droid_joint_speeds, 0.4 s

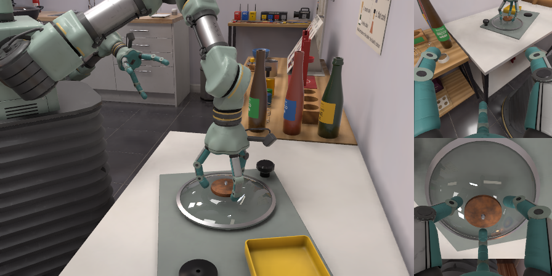R joints 123 5 128 112 52 52 -126, 369 -478 51, 0 -1 -100, -95 -30 1, 76, tips 0 -46 147, 40 23 147, -40 23 146. L joints 37 46 -24 128 -106 74 -104, 427 87 163, 20 -89 -40, -83 -37 42, 142, tips 0 82 147, 71 -41 147, -71 -41 147. Torso joints 292. Camera -29 -1051 476, 47 78 -41, 85 -52 -1

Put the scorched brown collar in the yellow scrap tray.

[0.00, 0.00, 0.00, -0.01, 0.00, 0.00, 0.00, 0.67, 0.000, 0.025, -0.001, -0.023, -0.012, -0.001, 0.022, -0.013, -0.001, 0.00, 0.00, 0.00, 0.00, 0.00, 0.00, 0.00, 0.00, 0.000, 0.000, 0.000, 0.000, 0.000, 0.000, 0.000, 0.000, 0.000, 0.000]
